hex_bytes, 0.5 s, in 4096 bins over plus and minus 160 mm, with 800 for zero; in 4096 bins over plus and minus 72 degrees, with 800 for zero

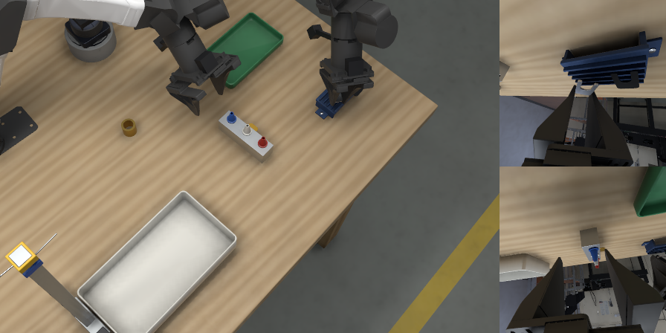R -43 1038 609, 46 77 -44, 67 2 74, 62. L 216 1058 630, 9 81 -58, 97 4 22, 21. Camera 1956, 4 91 41, 100 -4 0

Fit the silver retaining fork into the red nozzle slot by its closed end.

7FC8047FF8008008002C682E72C7A8A9080EB39DAF
